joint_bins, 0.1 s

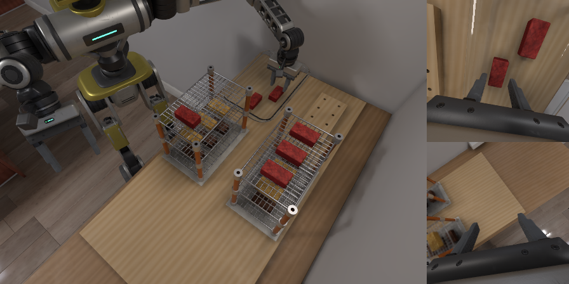R joints 127 57 -104 128 -93 83 74, 421 -210 303, 51 -4 -86, -7 -100 1, 80. L joints 80 85 -93 91 -91 77 -66, 374 509 79, 0 0 -100, -95 -31 0, 45. Torso joints 396. Base. Camera 840 -101 828, -44 28 -85, 56 83 -1

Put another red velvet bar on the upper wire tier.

128 128 128 128 128 128 128 186 126 127 127 127 128 126 128 104 128 128 128 128
